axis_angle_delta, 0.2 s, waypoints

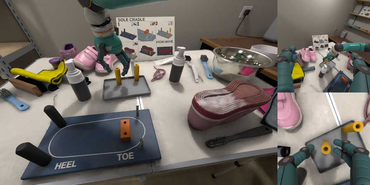R 581 42 76, 25 -8 -96, -30 -95 0, 46, tips 0 -32 146, 12 31 147, -12 31 147. L 443 357 406, 67 -72 -20, -68 -69 24, 126, tips 0 75 145, 12 -74 147, -12 -74 147. Base. Head -6 41. Camera 189 -9 292, 75 -8 -66, -10 -99 0

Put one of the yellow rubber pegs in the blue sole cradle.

right position: 0.0 0.0 -0.2; rotation: 0.07 0.00 -1.00 0.5; gripper: 4.6; thumb: 0.0 0.0 0.0; index: 0.0 0.0 0.0; middle: 0.0 0.0 0.0
base: 0.0 0.0 0.0
